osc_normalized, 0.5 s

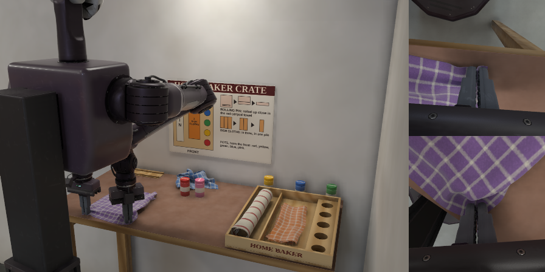R 250 26 14, 0 0 -100, 81 -58 0, 2. L 222 200 14, 0 0 -100, -16 99 0, 2. Base. Camera -674 -824 672, 83 49 -28, 51 -86 0

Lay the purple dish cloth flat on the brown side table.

[-0.003, -0.051, -0.005, 0.000, 0.000, 0.000, 0.52, -0.014, 0.074, 0.000, 0.000, 0.000, 0.000, 0.34, 0.000, 0.000, 0.000]
